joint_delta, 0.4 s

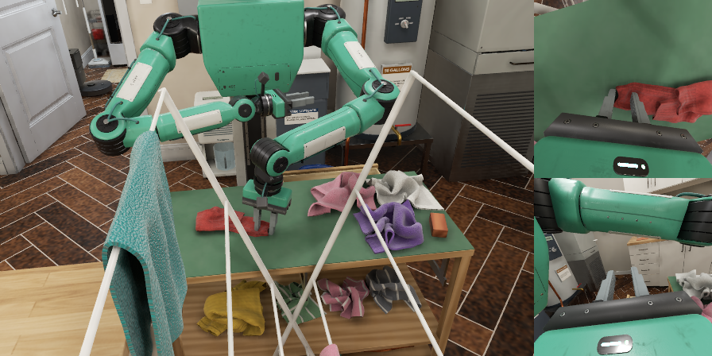R joints 61 28 -93 131 -133 4 -167, 278 149 1048, -21 98 0, 98 21 -1, 30. L joints 73 11 -85 72 -102 83 35, 642 -25 854, -4 -9 -99, -42 -90 10, 28. Torso joints 650. Base. Camera 1498 -82 1531, -85 7 -53, 10 99 -4

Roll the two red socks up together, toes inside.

R501500499500501499500500 L497492500495502498502486 B500500500
